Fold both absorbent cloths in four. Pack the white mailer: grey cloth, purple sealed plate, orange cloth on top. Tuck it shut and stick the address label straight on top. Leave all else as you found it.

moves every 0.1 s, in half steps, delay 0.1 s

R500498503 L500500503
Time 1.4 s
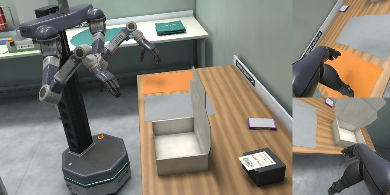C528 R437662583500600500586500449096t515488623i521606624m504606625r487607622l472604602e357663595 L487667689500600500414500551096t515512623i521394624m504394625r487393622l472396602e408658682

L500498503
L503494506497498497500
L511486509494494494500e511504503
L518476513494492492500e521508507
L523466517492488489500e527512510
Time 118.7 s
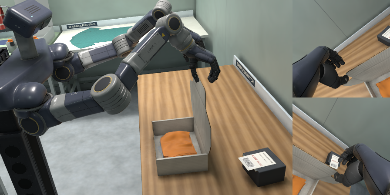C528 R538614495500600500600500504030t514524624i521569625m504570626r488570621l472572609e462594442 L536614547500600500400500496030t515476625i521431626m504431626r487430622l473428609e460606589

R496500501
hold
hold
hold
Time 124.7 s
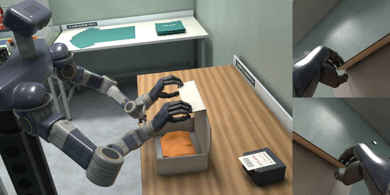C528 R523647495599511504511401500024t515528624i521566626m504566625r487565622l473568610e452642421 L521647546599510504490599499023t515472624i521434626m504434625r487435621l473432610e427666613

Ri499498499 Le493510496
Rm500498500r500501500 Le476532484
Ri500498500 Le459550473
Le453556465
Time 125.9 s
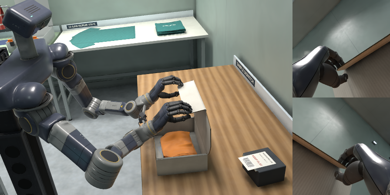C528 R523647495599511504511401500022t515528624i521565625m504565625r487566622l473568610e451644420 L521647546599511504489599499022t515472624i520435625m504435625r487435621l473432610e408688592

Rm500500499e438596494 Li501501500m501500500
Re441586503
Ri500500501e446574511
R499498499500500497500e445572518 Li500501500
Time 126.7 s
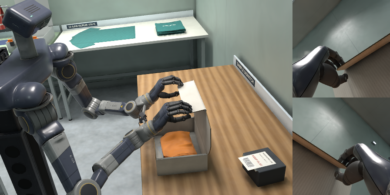C528 R523647495599511504511401500023t515528624i521566626m504566625r487566622l473568610e426677427 L521647546599510504490599499023t515472624i521434625m504434625r487435621l473432610e408688592

Ri500498499e450548547 Li499502500m500501500
Re452542551
Re456536552
R489498500500500506500t500497501i500502500m501502501r500503500l500503500e453534552 L490498501500500506500t500503500i500498500m500498500r500497500l500497500
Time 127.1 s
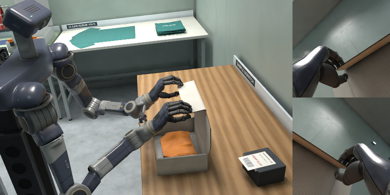C528 R523647495599511503511401501022t515528624i521565625m504565625r487566622l473568610e415687439 L521647546599510504490599499022t515472624i521435625m504434625r487435621l473432610e408688592

R465492499499500518500i500503500m501503501e431534558 L465492501499500518500m500497500
R443486494500500528500t500498500e419532563 L443484503497500528500i500498500
R445480484506498531500i499501500m500501500 L445480510494502531500i500499500m500499500
R465484476510496530500 L463484520489504528500
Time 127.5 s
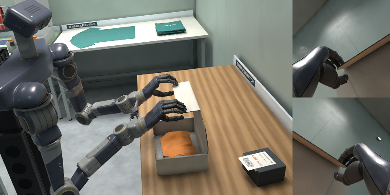C528 R513645493596529504529404499029t515525625i521569625m505569626r487569622l473571610e400693451 L511645547596528503472596497029t515475624i521431626m504431625r487432621l473430610e396693583

R492494469516492527500m499500499 L490494533482506527500
R513500462521490527500i501500500 L508502540477508525500m500501500
R520502458524492527500i501499500m500499499 L515502544476510524500
R517502458524492527500 L514502545474510525500i500502500
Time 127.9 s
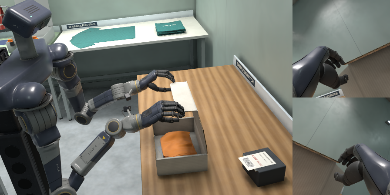C528 R514645485587546515548413488029t515525624i521570626m504569625r487569622l473571610e405691444 L512646555589546491454587485029t515475624i521431626m504431625r487432621l473430610e399691590

R516502456523490525500 L511500545474508525500i500501500
R516498456523490525500 L513500544473508524500
R516500456524492527500 L514500545473510524500
R518502456524492527500e527456434 L515500547474510525500
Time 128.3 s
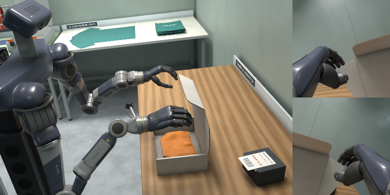C528 R518646477577557528563425479028t515525624i521568626m504569625r487569622l473571610e410686433 L514646563579557477439575474028t515475624i521432626m504432625r487432621l473430610e404686600

R518502456524492527500e521452434 L514502545476508524500
R518500456524492527500e517452438 L514502545475508523500
R518502456524492527500e514452443 L514502545473508524500
R518502456523492525500 L515502544474508525500
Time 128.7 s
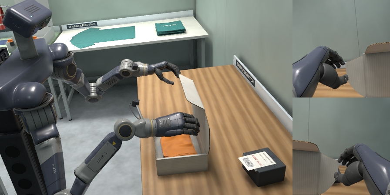C528 R522647467561565546579447471028t515525624i521568626m504569625r487569622l473571610e416674416 L518647574564565459423554465028t515475624i521432626m504432625r487432621l473430610e407673617

R521504462524490524500 L520504540474508525500
R526504469525490526500 L523504534473508524500e517450540
R531506477524492527500 L528506526475510523500
R534508486523492525500 L534510517475510523500
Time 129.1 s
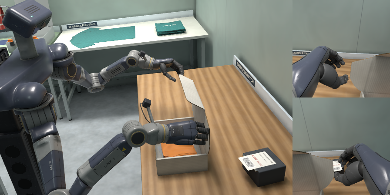C528 R527648461546566560589466469028t515525624i521568626m504569625r487569622l473571610e418667410 L522648580551566445414534462028t515475624i521432626m504432625r487432621l473430610e410665624

R538512493523492525500 L538512510475508523500
R542514497524492524500 L541512504475508523500
R544514501524492524500e547470507 L544512501474508525500
R540512503523492523500 L540512500477506523500
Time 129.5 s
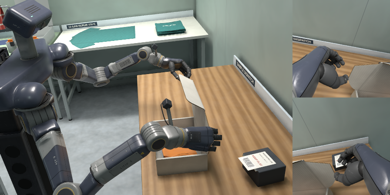C528 R537652460527560575595492471028t515525624i521568626m504569625r487569622l473571610e429658409 L532652582532560427407507464028t515475624i521432626m504432625r487432621l473430610e421656626

R521506501511496514500 L520506500486504511500
L503502500
R494496500
hold
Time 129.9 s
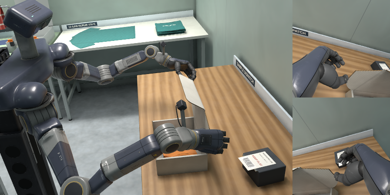C528 R539652461522558579596500473028t515525624i521568626m504569625r487569622l473571610e432656410 L535653582528557423406500466028t515475624i521432626m504432625r487432621l473430610e424655624

hold
R499500507 L500500494
R494500537 L503498460
R490498566501502499500 L503498426500502500500e523494489
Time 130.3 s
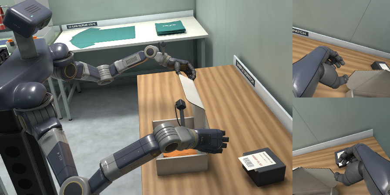C528 R539652464522558578596500473028t515525624i521568626m504569625r487569622l473571610e433656410 L535652578528557423406500466028t515475624i521432626m504432625r487432621l473430610e425655624

R491498574 L503498421e525492489
R494498562 L502498436
R497498537 L497498463
L497498489
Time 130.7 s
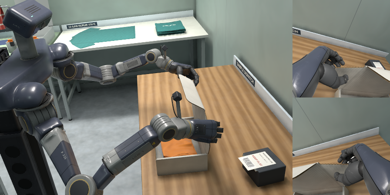C528 R538652477523557579596500472028t515525624i521568626m504569625r487569622l473571610e436657413 L536652565527557423406500466028t515475624i521432626m504432625r487432621l473430610e429655622

hold
Rt500504500i500495500m500497500r500495500l500496500 L497498500t500497500i500505500m500504500r500504500l500504500
Rt500505500m500496500r500494500l500495500 Lt500496500i500506500m500505500l500505500
Rt500505500i500494500m500496500r500494500l500495500 Li500506500m500505500r500504500l500505500
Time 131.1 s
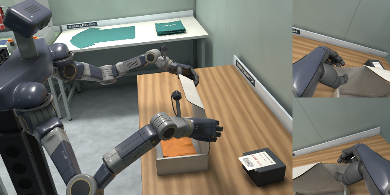C528 R538652477523557579596500472022t515528624i521564626m504566625r487565622l472567610e436657413 L536652565527557423406500466022t515472624i521436626m504435625r487435621l473433610e429655622

Rt500504500i500494500m500496500r500494500l500494500 Lt500496501i500506500m500505500r500504500l500506500
Rt500504500i500494500m500496500r500494500l500494500 Li500506500m500505500r500504500l500506500
Rt500504500i500494500m500496500r500494500l500494500 Lt500496500i500507500m500505500r500504500l500506500
Rt500504500i500494500m500496500r500494500l500499499 Lt500494500i500507500m500506500r500504500l500506500
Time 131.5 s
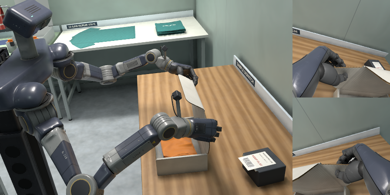C528 R538652477523557579596500472011t515533624i521557626m504561625r487558622l472561610e436657413 L536652565527557423406500466011t515468625i521443626m504441626r487439621l473440610e429655622

Rt500504500i500494500m500496501r500494499 Lt500494500i500506500m500506500r500504500l500506500
Rt500499500i500495500m500496501r500498499 Lt500499500m500506500r500505500l500503500
Rt500499500m500495500 Lt500496499i500504499m500501500r500508500
Rm500494499 Lt501492497i500504498m500500499r501508500l501502499
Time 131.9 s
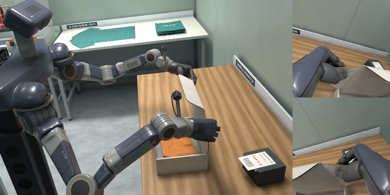C528 R538652477523557579596499472005t515533625i521551626m504556626r487555622l472561609e436657413 L536652565527557423406500467003t515466625i521450625m504447626r487445622l472445610e429655622

Rt500504499i499497499m500499499l500501500 Lt501487496i500505498m500501498r501503499
Rt501509498i499496498m500500499 Lt501486496r501504498
Rt501513496i499493497m500499499r501498499 Li499505498
R494498500499502501500t501513496i500493497 L496500499500498500500i499506498
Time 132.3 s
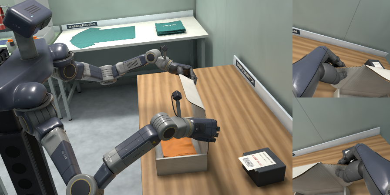C528 R538652477523557579596500472000t515536624i521550625m504554625r487556622l472562609e436657413 L536652565527557423406500467000t515464625i521451625m504447624r487445622l472446609e429655622

R486500503499516501500r501497499e493500496 L486500497500484500500m500502499
R476500504500530500500t501511497i499492497e486510497 L476500496501470501500
R470498507500534500500m500498499 L472500491500466500500
R473500510500534500500 L473500490500464500500
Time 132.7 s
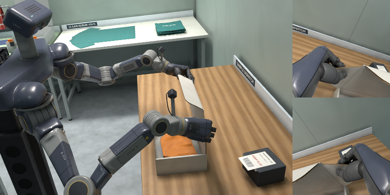C528 R535652477534558574591500458000t514537624i521549625m504553625r488556622l472562609e434658413 L533652564538558428412500453000t515464625i521452625m504447624r487445623l472446609e427656622

R476500513501536501500 L476500484499464501500
R477500517501536501500 L479500482499464501500e513518476
R476500521501536499500 L479500479500464500500e521514473
R477500525501536499500 L480500475500466500500e528512466
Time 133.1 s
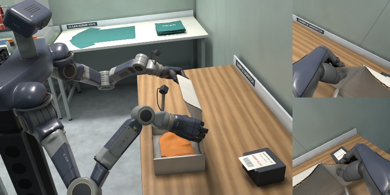C528 R531652478553558562576500435000t514537624i521549625m504554625r488557622l472563609e433663417 L529652563556558441428500431000t515464625i521451625m504447624r487445623l472446609e426661618

R480500528501534501500t503509497m500497499r500495498 L480500472499466499500e535508462
R482500530501534501500 L483500469499466499500
R482500532500534500500e547492547 L486500466500466500500
R482500535500534500500e549486552 L485500465499466501500
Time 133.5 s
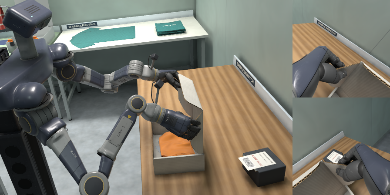C528 R528652482569557544553500415000t515538624i521551626m504553625r487554621l472562609e442665427 L526652559572558460451500413000t515462624i521449626m504448624r487448621l473446609e435663609

R482502535500534500500e549486558 L483502463500466500500
R476506535500532497500 L477506463501468499500
R458514528500520492500 L460514472500480492500
R443526517500506486500 L443526480500494483500e470534499
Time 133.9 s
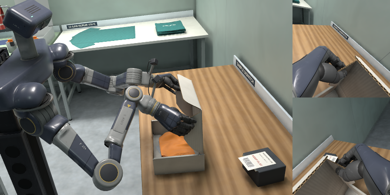C528 R523653486579554527533499406000t516538624i521553626m504552624r488552621l472562609e448665437 L521653554581555478472501404000t516462624i521447626m504448624r488450621l473446609e441664600

R435538508500498480500 L434538487501502482500t499492497i499510496e446544514
R432546506500498480500e436546479 L434546490501504482500e436548515
R438554503500498480500t499508497m500501500r500501501e426550483 L439552493501502482500e431548515
R443560503500498480500e405560493 L445558493501502482500e428542515
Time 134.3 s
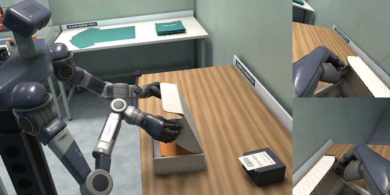C528 R510660487586543527532495405000t517538624i521553626m504552624r488552621l472562609e438672434 L509660553587543478473505404000t516462624i521446627m504448624r488450621l473446609e432671602

R448564504500498483500 L449564494501502482500e419540513
R453568504500498483500t498507498m500499500r500499500 L453568493500502480500e412540506
R460574503500498480500e438514477 L459570493500502480500
R466572503500498483500t499505498i499492497e445512484 L466568491501504482500t500494498i499509497
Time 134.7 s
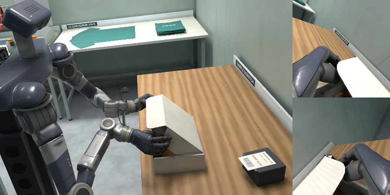C528 R500672486592529527531490405000t516538624i521553626m504552624r488552621l472562609e420682430 L498673554593529479475510404000t515462624i521446626m504448624r488450621l473446609e414680605

R479546504500498492500t500502499i500497499m500501500r500501500e466508494 L479544493501504490500t500498499i500503499
R493520504500498497500t501500500i500501500r500502500l500501500e487504499 Lt500501500i500499500m500499500r500499500l500499500
Rt500498500i500502500m500503500r500503500l500503500 L497504494t500502500i500499500m500498500r500497500l500498500
Rt500497500i500503500m500504500r500504500l500504500 Lt500504500i500497500m500496500r500496500l500496500
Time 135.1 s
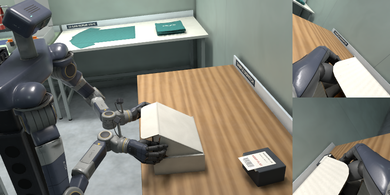C528 R497680487594522528531488406003t516537624i521556627m504554624r488554621l472563609e413683428 L495680553595522477474512404003t515463624i521443627m504447624r488448621l473445609e409680607

Rt500495500i500503500m500505500r500505500l500505500 Lt500505500i500496500m500496500r500495500l500495500
R497500500t499494500i499509498m500507500r500508500l500505500 Lt500506500i499492498m500491500r500491500l500493500
Rt499497500i499510498m500506501r500507500l500502500 Li499493498m500491501r500491501l500492500
Ri500506499l500498500 Lt500502500i500496498
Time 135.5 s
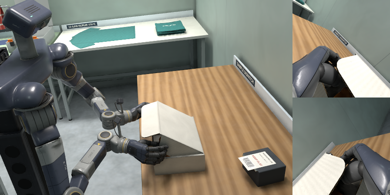C528 R496680487593523528531488406015t516531624i521562626m504560624r488561621l472569609e413683428 L495680552595523477474512404016t515469624i521437626m504439624r488441621l473439609e409680607

Rt499499500i501500500 Li500501500m500499501
Rm500501500
Ri500498500l501499500
Ri500499500
Ri500499500
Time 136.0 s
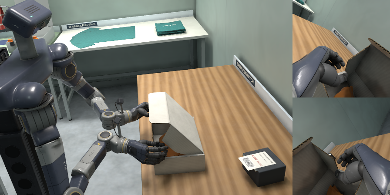C528 R496680487593523528531488406018t515530624i521563625m504563625r488564621l473566609e413683428 L495680552595523477474512404019t515470624i521436626m504436625r488437622l473435609e409680607

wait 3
R499498499 L499498501
R500496500
hold
L497498500
R497500500
hold
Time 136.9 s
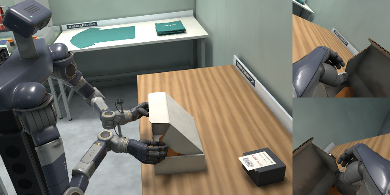C528 R497680487593523528531488406018t515530624i521563625m504563625r488564621l473566609e413683428 L495680553594523477474512404019t515470624i521436626m504436625r488437622l473435609e409680607

R482498496 L483498503
R455494489 L456494510
R451492487 L452494511e472496517
R473496493 L473496507e459512496
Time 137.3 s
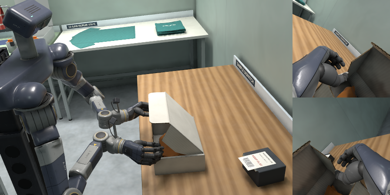C528 R490679485593523528531488406018t515530624i521563625m504563625r488564621l473566609e412681424 L488679554595523477474512404019t515470624i521436626m504436625r488437622l473435609e406679610

Le452524480
R500500500 Le452526474
L499500499e455522474
Le456518473
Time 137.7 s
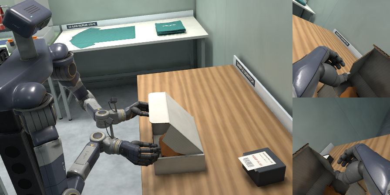C528 R489679485593523528531488406018t515530624i521563625m504563625r488564621l473566609e412681424 L488679555594523477474512404019t515470624i521436626m504436625r488437622l473434609e398683607

Le459516473
Re490506504
Re476512510
Re469514511
